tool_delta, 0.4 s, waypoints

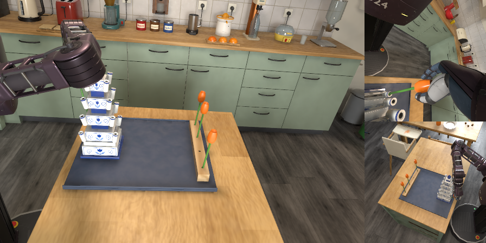R -338 422 891, 29 95 13, -80 17 58, 34, tips 12 16 105, 20 62 105, 5 63 105, -9 36 47, -18 35 43. Base. Camera 1534, 5 54 84, 100 -9 0

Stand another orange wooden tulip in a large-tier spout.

R500500496500500500506t500497500i500504500m500502500r500497508l501498506 B500500500
